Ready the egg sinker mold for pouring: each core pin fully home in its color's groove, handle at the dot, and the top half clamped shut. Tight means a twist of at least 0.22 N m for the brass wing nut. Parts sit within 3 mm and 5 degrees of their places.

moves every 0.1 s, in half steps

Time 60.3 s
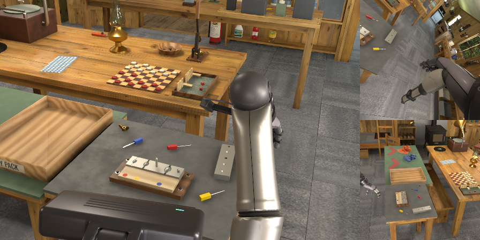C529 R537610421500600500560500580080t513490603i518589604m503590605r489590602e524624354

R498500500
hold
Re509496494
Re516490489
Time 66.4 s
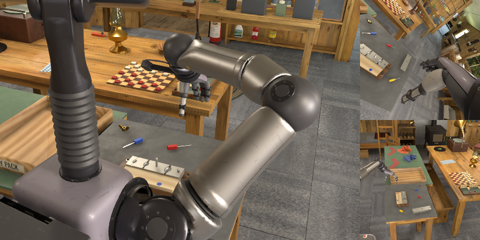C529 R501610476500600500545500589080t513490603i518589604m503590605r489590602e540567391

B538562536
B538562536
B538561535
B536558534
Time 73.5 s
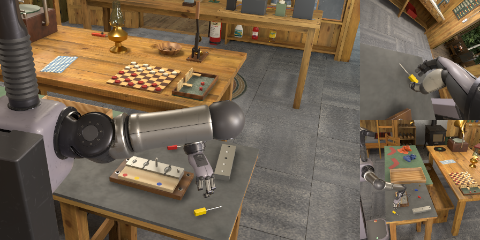C529 R517684478500600500540500408026t513520604i520559605m505559605r492534555e521603440

R479508435500512500500
R485510461
hold
R495502495
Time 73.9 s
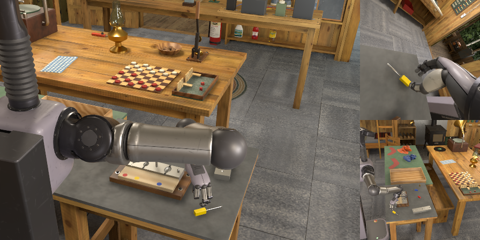C529 R515686471500600500536500407026t513520604i520559605m505559605r492534555e522613428

R496500499500500500500
hold
hold
hold
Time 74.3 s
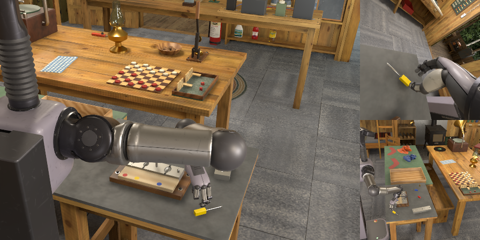C529 R515686471500600500536501407026t513520604i520559605m505559605r492534555e522614427

R500514502500498500500
R500530502
R500542500
R500544502500498500500
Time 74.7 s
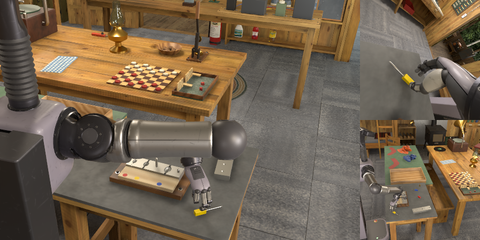C529 R515691471500600500537500407026t513520604i520559605m505559605r492534555e522610431

R498540502
R498534502t500505500i500497500m500496500
R498524500t500506500i500496500
R498516500i500496500m500496500
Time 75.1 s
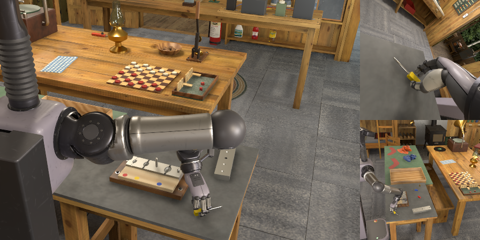C529 R515696471500600500537500407019t513524605i520556605m505556605r492534555e522607437

R498510500500500500500t500504500i500496500m500496500
R498506500t500504500i500496500m500496500
Rt500504500i500496500m500496500
Rt500504500i500495500m500495500
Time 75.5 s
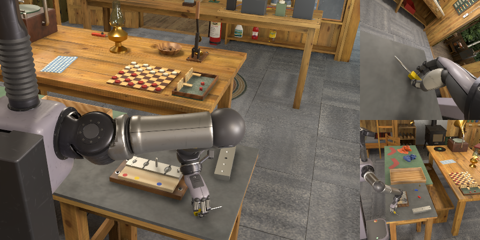C529 R515697471500600500537500407011t513528605i520552605m505552605r492534555e522607438

Rt500501500i500499500m501500500
Rt500506498i499498499m500498499
Rt501512496i499496498m500496498r500500498
Rt501515495i499494498m499494497
Rt501513495i499494498r500500497
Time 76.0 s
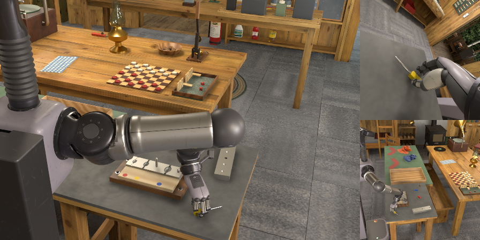C529 R515697471500600500537500407010t513529604i520552605m506552605r492534554e522607438

Rt501513495i499493498m499493497
R500500500r500500498
Rr500500498
Rr500500498
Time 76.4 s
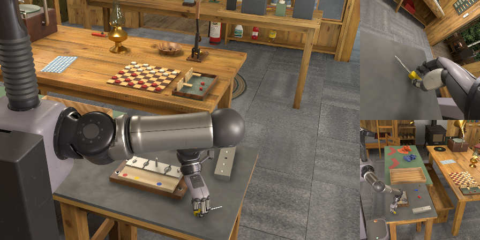C529 R515697471500600500537500407009t513529604i520551605m505551605r492534551e522607438

R498500500
Rr500500498
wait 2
R493474503500498500500r500501498
R486450510500494500500
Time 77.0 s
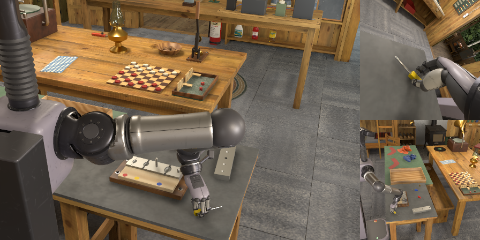C529 R515697471500600500537500407009t513529604i520551605m505551605r492534549e522607438

R463430528500482500500
R437426546500468500500
R416432562500458500500r500501499
R406444571500452500500
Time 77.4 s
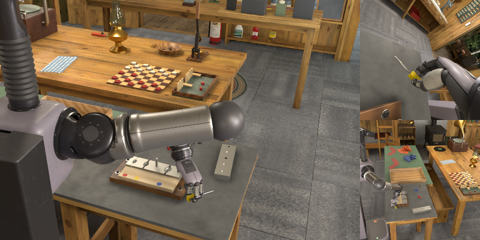C529 R508686477500600500550501413009t513529604i520551605m505551605r492535547e521601442

R402454572500452500500
R400462572500450500500
R398466571500450500500
R398470571500450500500e442468608
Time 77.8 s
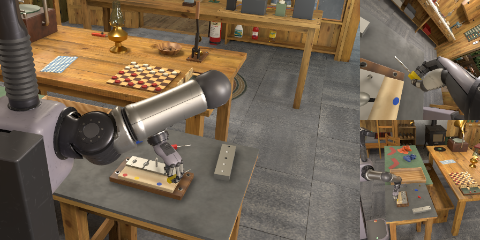C529 R492679489500600500572500430009t513529604i520551605m505551605r492536546e514592461

R398474573500450502500
R398482571500452502500
R402500570500452502500
R409520565500456500500
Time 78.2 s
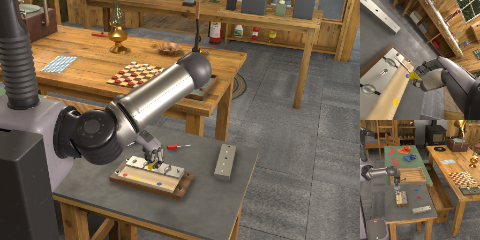C529 R476676500500600500588500452009t513529604i520551605m505551605r492536546e503588477

R432544549500466500500
R458558529
R480548511
R493528503
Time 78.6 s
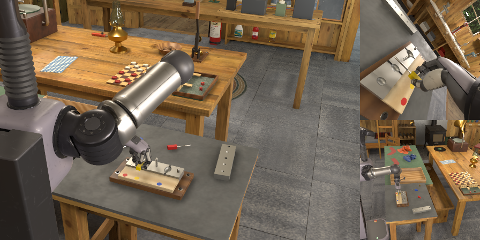C529 R468684507500600499594500466009t513529604i520551605m505551605r492536546e494592488

hold
hold
R498498500502498500500
hold
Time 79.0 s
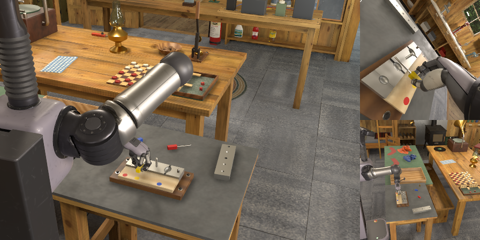C529 R467685507500600500594500466009t513529604i520551605m505551605r492536546e494593488

hold
R498498498500500500500
R498504500
R498512500
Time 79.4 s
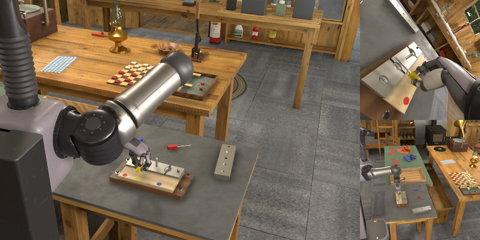C529 R467685507500600500594500466009t513529604i520551605m505551605r492536546e494593488

R498520502
R498522502
R498520502
R498514502
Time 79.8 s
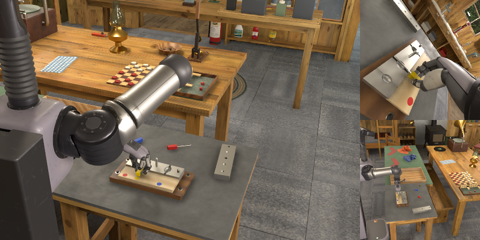C529 R467689507500600500594500466009t513529604i520551605m505551605r492536546e493595490

R499508504
R499504504
R501502506t501506498i499496499m500497499
R501500506t501500500i500501500m500499500
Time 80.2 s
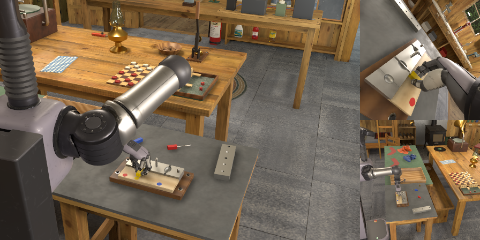C529 R468690508500600500594500466010t513529604i520551605m505551605r492536546e493596490

Rt500499500i500502500m500502500
Rt500498500i500503500m500503500
Rt500497500i500504500m500504500
Ri500503500
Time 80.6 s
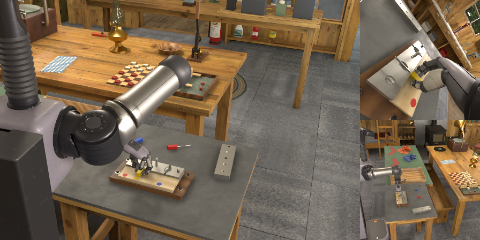C529 R468690509500600500594500466016t513526604i520555605m505554605r492536546e493596490

R498498500r500499502
Rt500498500r500499504
R498494500t500498500r500498507
R498472500r500499506
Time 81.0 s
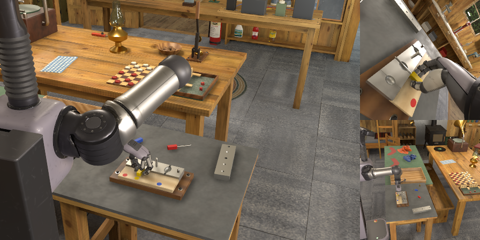C529 R468689509500600500594500466019t512524604i520556605m505555605r492534551e493596490

R499446504500496500500t500496500i500503500m500503500r500499505
R507424517500476500500
R516418535500454500500e519450459
R525434551498432498500
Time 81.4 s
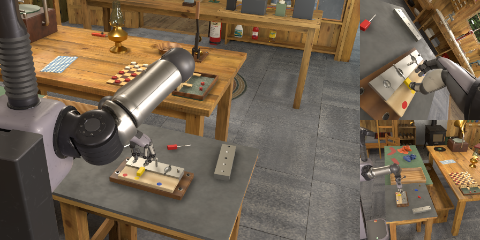C529 R470678512499600500598501480025t512520604i520559605m505558605r492533555e495590486

R532456562498418498500
R535478569500410500500
R536490571500408500500
R534498571500406500500
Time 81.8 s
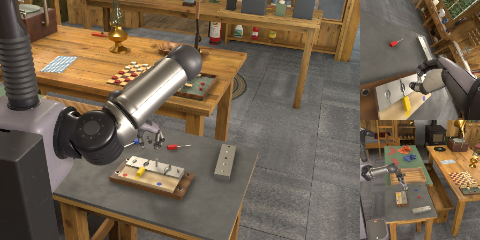C529 R475675523499600499596501529025t512520604i520559605m505558605r492533555e499585479

R534504571500406498500
R534506571500406498500
R536508571502406498500
R536510571502406500500
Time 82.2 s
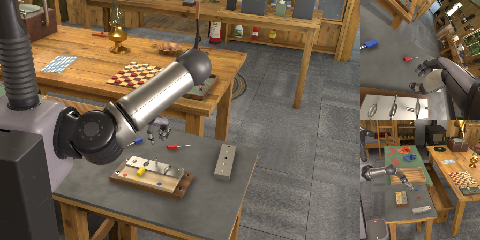C529 R481676535500600499569500573025t512520604i520559605m505558605r492533555e504586473

R536512571500406500500e530518471
R536516569500406500500
R535516567500410500500
R528516558502424500500
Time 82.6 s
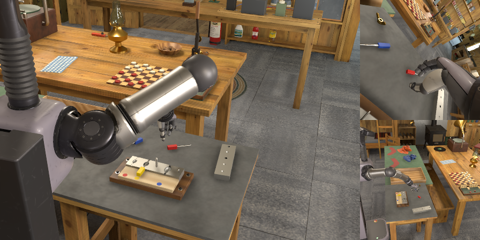C529 R487679546500600498524502597025t512520604i520559605m505558605r492533555e507588470

R521512544502440500500
R514510533502454500500
R509510528500460500500
R509512528502464500500
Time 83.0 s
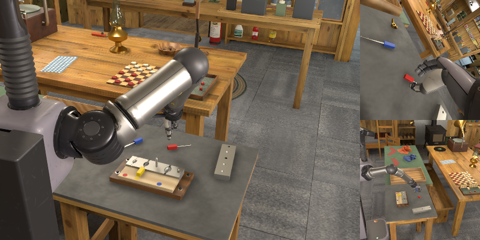C529 R490681551500600498497502600025t512520604i520559605m505558605r492533555e502585475

R514516533502462498500
R518526538504462499500
R513526529502468500500
hold
